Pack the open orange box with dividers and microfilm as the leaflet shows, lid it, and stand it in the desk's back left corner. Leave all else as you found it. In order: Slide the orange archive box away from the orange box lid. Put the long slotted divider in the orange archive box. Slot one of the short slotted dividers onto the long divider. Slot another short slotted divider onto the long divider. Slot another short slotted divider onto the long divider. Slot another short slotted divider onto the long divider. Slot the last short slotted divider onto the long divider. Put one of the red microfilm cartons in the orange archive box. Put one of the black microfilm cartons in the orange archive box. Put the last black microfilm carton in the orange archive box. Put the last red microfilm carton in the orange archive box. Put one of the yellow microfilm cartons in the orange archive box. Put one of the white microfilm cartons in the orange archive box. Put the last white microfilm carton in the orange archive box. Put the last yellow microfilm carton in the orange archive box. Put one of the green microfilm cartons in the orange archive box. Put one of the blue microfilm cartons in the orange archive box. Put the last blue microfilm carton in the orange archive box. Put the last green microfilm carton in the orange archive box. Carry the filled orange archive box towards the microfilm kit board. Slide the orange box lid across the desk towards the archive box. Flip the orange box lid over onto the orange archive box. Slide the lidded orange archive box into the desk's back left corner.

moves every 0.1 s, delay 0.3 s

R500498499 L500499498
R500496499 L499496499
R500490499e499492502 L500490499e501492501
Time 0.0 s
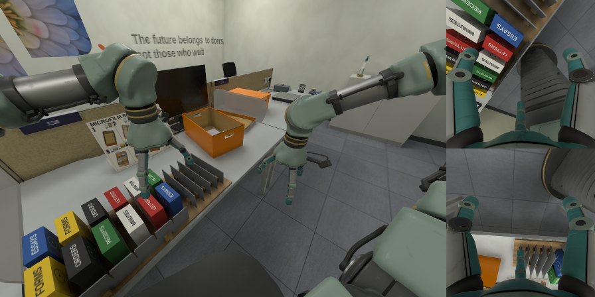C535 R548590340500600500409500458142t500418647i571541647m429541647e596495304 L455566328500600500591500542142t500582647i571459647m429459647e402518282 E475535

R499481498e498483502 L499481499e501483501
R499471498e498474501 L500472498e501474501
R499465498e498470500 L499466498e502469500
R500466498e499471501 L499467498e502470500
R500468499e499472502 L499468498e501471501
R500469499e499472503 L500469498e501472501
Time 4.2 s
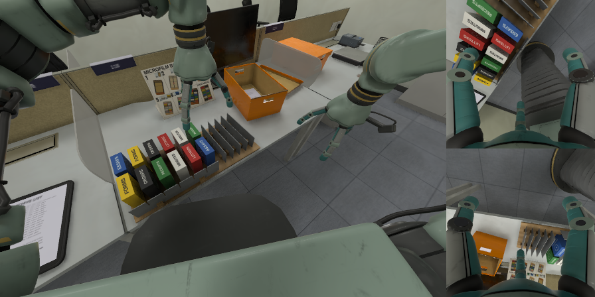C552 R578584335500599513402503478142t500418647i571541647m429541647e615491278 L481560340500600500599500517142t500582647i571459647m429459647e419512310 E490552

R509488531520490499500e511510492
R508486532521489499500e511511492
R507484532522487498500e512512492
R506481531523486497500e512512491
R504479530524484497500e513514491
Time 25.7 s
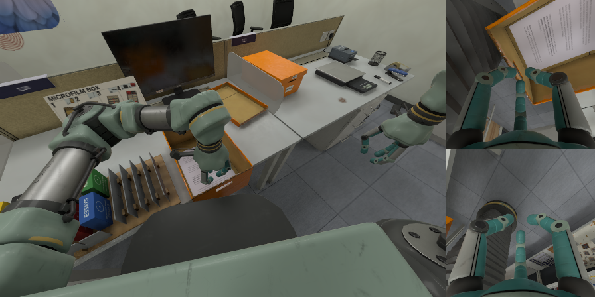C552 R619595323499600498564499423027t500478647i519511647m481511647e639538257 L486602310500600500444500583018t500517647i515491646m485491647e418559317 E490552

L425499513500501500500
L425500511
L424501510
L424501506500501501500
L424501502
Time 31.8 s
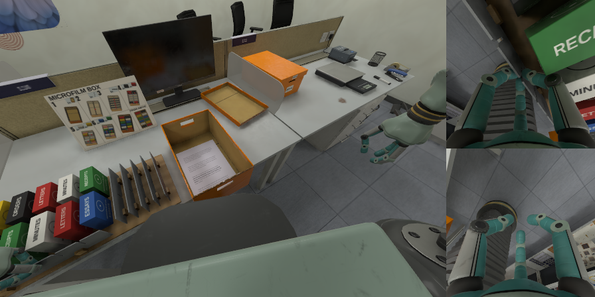C552 R619595324499600498564499423027t500478647i519511647m481511647e640538258 L359634251500600500449500586006t500511647i509494647m491494648e362545187 E490552

Lt500482490i482512486m519512486
Lm518513486
hold
Li484512488m517513487
hold
hold
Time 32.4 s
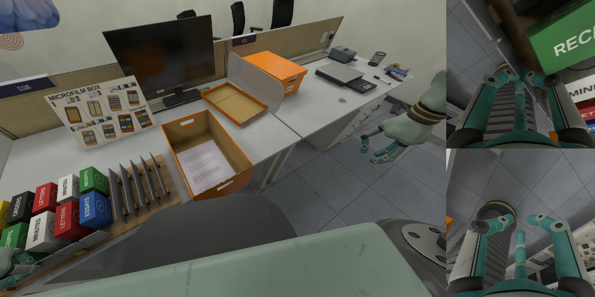C552 R619595324499600498564499423027t500478647i519511647m481511647e640538258 L359634251500600500449500586000t500509646i506495645m495495646e362545187 E490552

L500493499
L500487499
L500482499
L501478499
L501474499
L501467499m516514487
L500456499
L500444500e506488492
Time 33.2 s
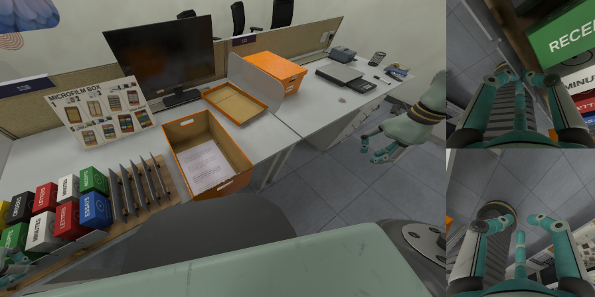C552 R619595324499600498564499423027t500478647i519511647m481511647e640538258 L359629251500600500449500586000t500509646i506495645m495495646e362544186 E490552

L502435505e503490497
L506432513500502500500
L513443529500507499500i485513488
L520457546499513499500
L526472559499517499500
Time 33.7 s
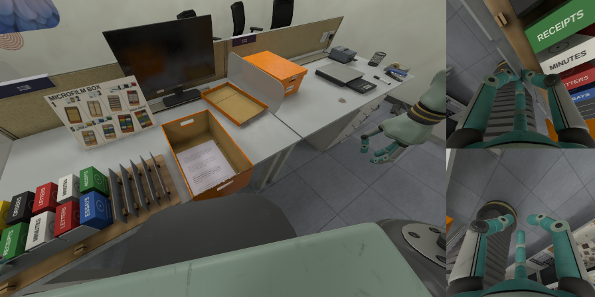C552 R619595324499600498564499423027t500478647i519511647m481511647e640538258 L359613251500600500449500586000t500509646i506496645m494496646e365540182 E490552

L529480566500518500500
L532485568500518500500m515514488
L535487567500518500500
L540489564500517500500
L545491561501516500500
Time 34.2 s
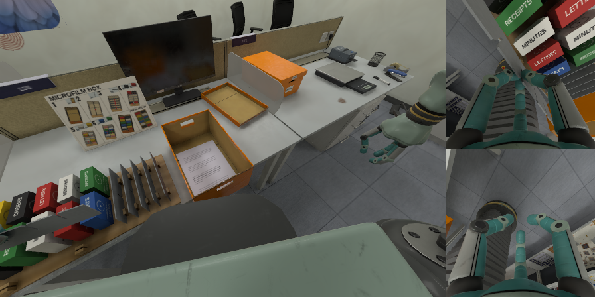C552 R619596324499600498564499423027t500478647i519511647m481511647e640538258 L366597268500600500462500593000t500509646i506496645m495496646e357540198 E490552

L550492557501515500500
L554493554501514500500e504514585
L557494551501517500500i486513489m515515488e510510583
L560495548500519500500
L562495545500522500500
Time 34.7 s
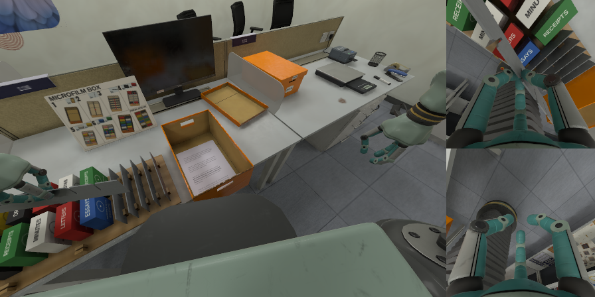C552 R619595324499600498564499423027t500478647i519511647m481511647e640538257 L381593292500600500484500599000t500509646i506496645m494496646e351548230 E490552

L563496543500523500500
L564497541500523500500
L565498539501522499500
L566498538501521499500
L567498537501520499500
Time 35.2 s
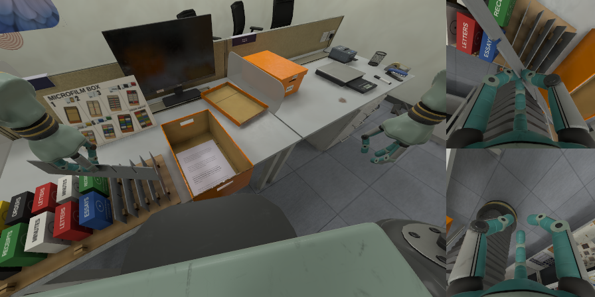C552 R619595324499600498564499423027t500478647i519511647m481511647e640538257 L403591311500600500509500600000t500509646i506496645m495496646e357550262 E490552

L568498535501520500500t500483490m514515488
L568499534500519500500e554499559
L568499534500519500500
L568500533500518500500t500484491i482511487m518511486
L568500533501518499500
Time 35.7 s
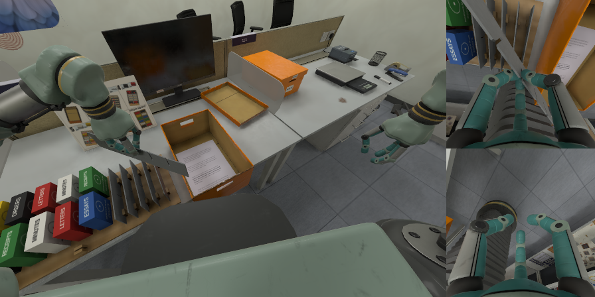C552 R619595324499600498564499423027t500478647i519511647m481511647e640537257 L429590326500600500536500593000t500509646i506496645m495496646e373550288 E490552

L568500533501518499500
L565499532501518499500
L561499529501517500500e560495530
L551499524501514500500
L540499518501511500500
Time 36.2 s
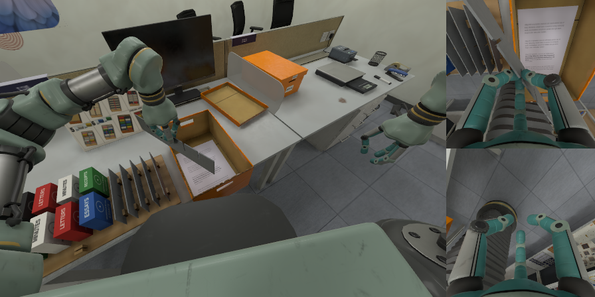C552 R619596323499600498564499423027t500478647i519511647m481511647e640537256 L455591339500600499558501582000t500509646i506496645m495496646e395548307 E490552

L524499511
hold
hold
hold
L500498499
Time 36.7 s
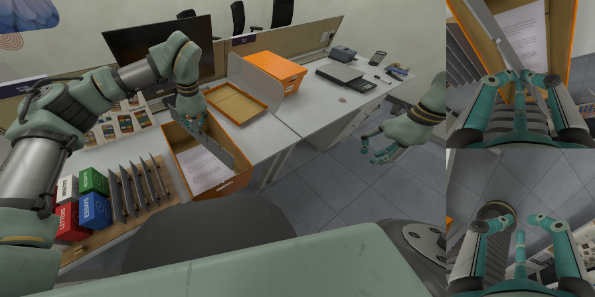C552 R619596323499600498564499423027t500478647i519511647m481511647e639537256 L474591348500600500572501570000t500509646i506496645m495496646e413546315 E490552

hold
hold
hold
hold
hold
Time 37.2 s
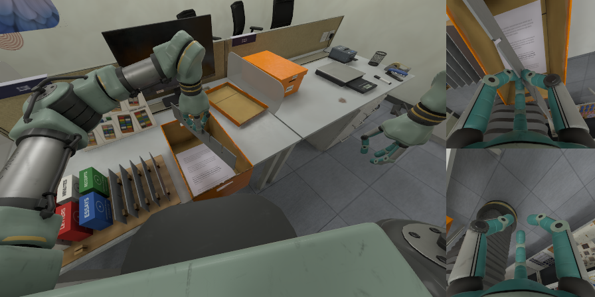C552 R619595323499600498564499423027t500478647i519511647m481511647e640537256 L475591349500600500572500569000t500509646i506496645m495496646e415546316 E490552

hold
L498499498
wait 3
Lm517513487
hold
hold
L499509498501500497500
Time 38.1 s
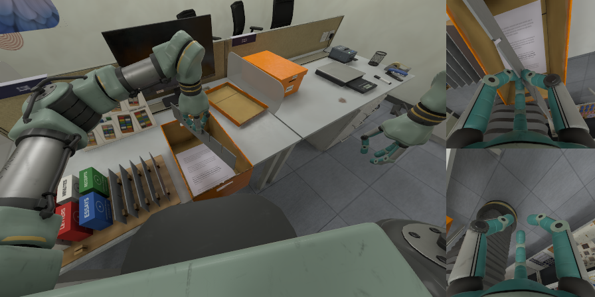C552 R619596323499600498564499423027t500478647i519511647m481511647e639537256 L475591349500600500572500569000t500509646i506496645m495496646e414546316 E490552

L499520498502500495500
L499533498502503495500
L499539498501507497500
L499541499501513499500
L499540499500517500500
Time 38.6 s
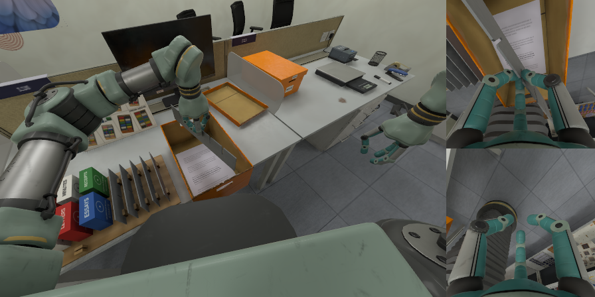C552 R619596323499600498564499423027t500478647i519511647m481511647e639537256 L475595349503600501572497569000t500509646i506496645m495496646e413548316 E490552

L499541499500518500500
L499542498500515500500e501529496
L498548498500510499500
L499553498
L499550499
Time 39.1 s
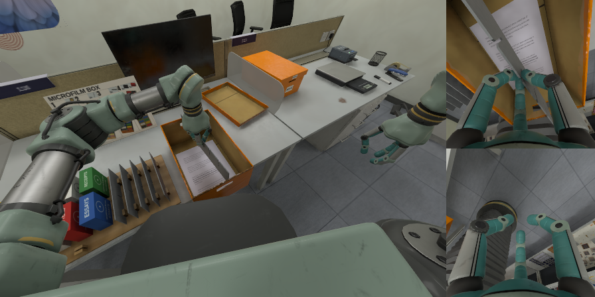C552 R619596323499600498564499423027t500478647i519511647m481511647e639537256 L475610349504600501583496555000t500509646i506496645m495496646e411559314 E490552

L499543499501501500500
L500532499
L500523498
L499515499
L499510498
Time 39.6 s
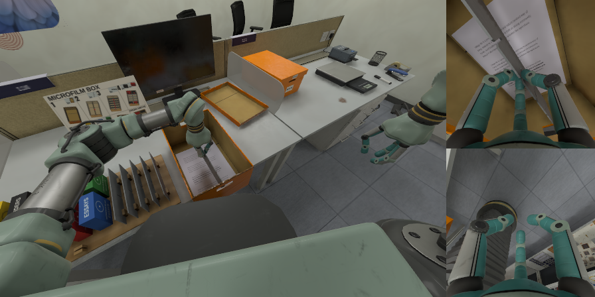C552 R619595323499600498564499423027t500478647i519511647m481511647e640537256 L475629349505600500587496550000t500509646i506496645m495496646e412571312 E490552

L499506499
hold
hold
hold
hold
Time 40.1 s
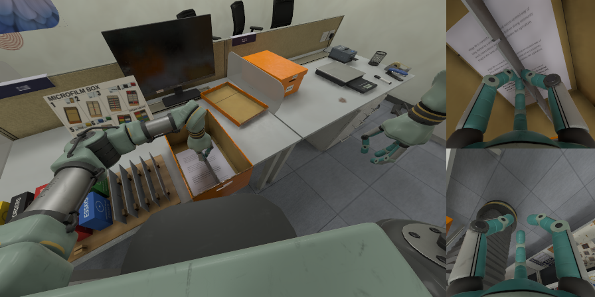C552 R619595323499600498564499423027t500478647i519511647m481511647e639537256 L475635349505600501587495550000t500509646i506496645m495496646e412575311 E490552

Lt500492496i491506494m509507494
Lt500501500i499500500m501500500
Lt500501500i501499500m499499500
Lt500502500i502499500m498499500
Lt500503499i503499499m497499499
Lt500506500i505498500m493497500
Li505498501m493497500
Lt500503500i505498501
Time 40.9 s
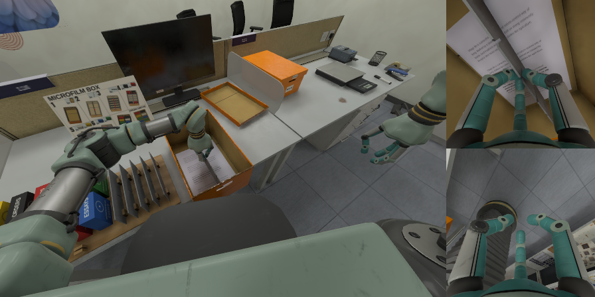C552 R619595323499600498564499423027t500478647i519511647m481511647e640537256 L475635349505600501587495550004t500512647i508494646m493494647e412575311 E490552

hold
hold
hold
hold
L499494498
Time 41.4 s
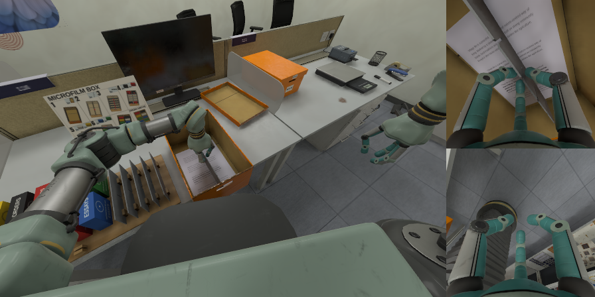C552 R619595323499600498564499423027t500478647i519511647m481511647e639537256 L475635349505600501587495550017t500517646i514492646m486491646e412575311 E490552

L499485498
R493499499500498500500 L498474499
R484500499500495501500 L498466499
R469501500501490502500 L499457499500500501500e501475507
R454503501501486503500 L499447499499500502500
R441504502501481504500 L498440497499500503500
R432505503501479505500 L493435494499500504500
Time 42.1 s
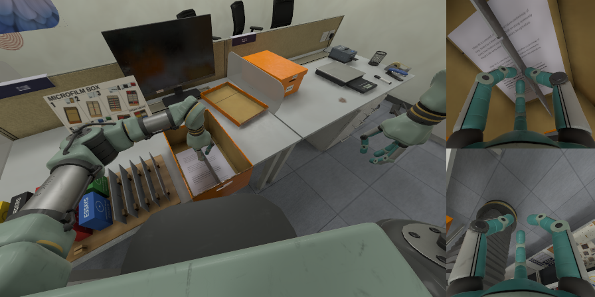C552 R618595323499600498566499424027t500478647i519511647m481511647e639538257 L475629349505600501587495550018t500517646i514492646m486491646e411572312 E490552

R428505503501477505500 L482445486
R425505503502476505500 L466463475
R424505503502476505500 L452482466
R423505503502476505500 L444496460e446504472
R424506502501476505500 L441502458
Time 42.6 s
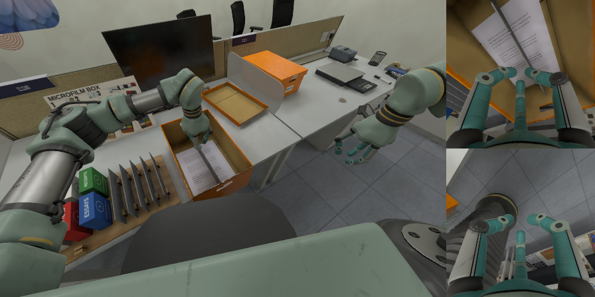C552 R596598325494600498581504442027t500478647i519511647m481511647e638544267 L473608348501600501587499550018t500517646i514492646m486491646e411557314 E490552

R424506503501476505500 L441506457499499500500
R425506503501475506500 L441507458
R425506503501475506500 L441509458
R425506503502476506500 L447516462
R424506503502476505500 L456527468
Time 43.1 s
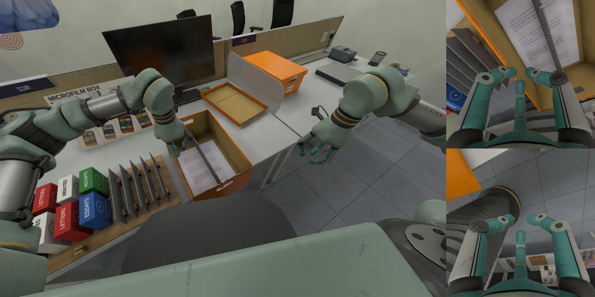C552 R568600326489599497595510470027t500478647i519511647m481511647e631558288 L454605334501600501587499550018t500517646i514492646m486491646e391556304 E490552

R424506503502476505500 L469534477
R424506503501476505500 L482535487
R424506504501476505500 L492528494
R425506503501476506500 L498517497
R427505503502476506500
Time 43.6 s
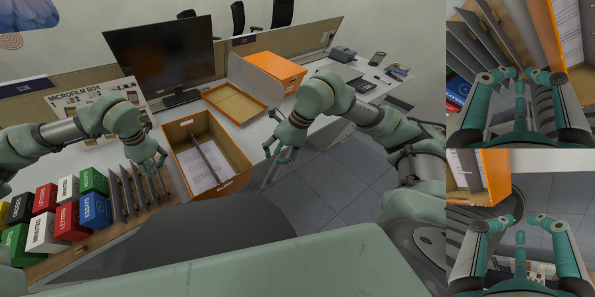C552 R539603328483598495599517502027t500478647i519511647m481511647e613567311 L435613321501600500586499550018t500517646i514492646m486491646e374560287 E490552

R430505503502477505500
R438504502502480505500
R449504502501484504500
R465502501501489503500
R480501500
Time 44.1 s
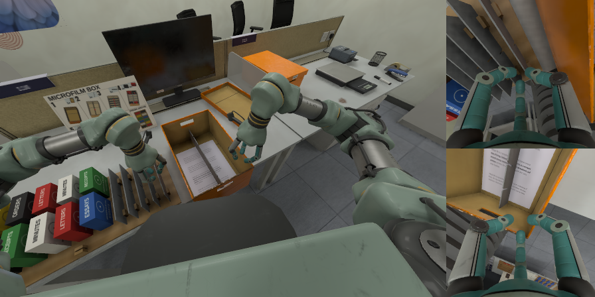C553 R511606329479597490592523533027t500478647i519511647m481511647e589571326 L433620319500600500586500550018t500517646i514492646m486491646e372564284 E490552

hold
hold
hold
hold
hold
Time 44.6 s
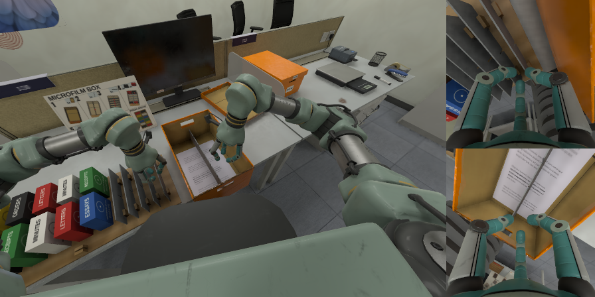C553 R497607330478597487585526547027t500478647i519511647m481511647e577571331 L433620319501600500586500550018t500517646i514492646m486491646e373564284 E490552

hold
R502499499 L502499500
hold
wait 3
R499509498e498510498 L501508498501499500500
R497520497e496518496 L501517498
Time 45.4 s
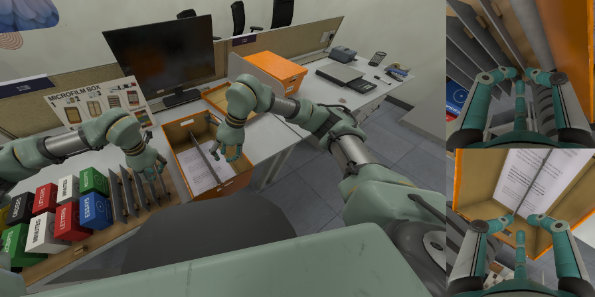C553 R497607330477597488585526547027t500478647i519511647m481511647e577572331 L433620320501600500586500550018t500517646i514492646m486491646e373564285 E490552

R494534495 L501526497
R492542495 L501529498
R491545494 L501529498
R492544494 L501526498
R493538494 L501518499
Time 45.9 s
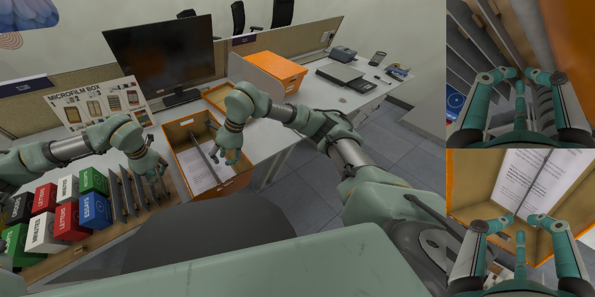C552 R496613330478597487585526547027t500478647i519511647m481511647e576575330 L434625319501600500586499551018t500517646i514492646m486491646e373567284 E490552

R494533495
R494528495
R495524496
R496517497
R498509498
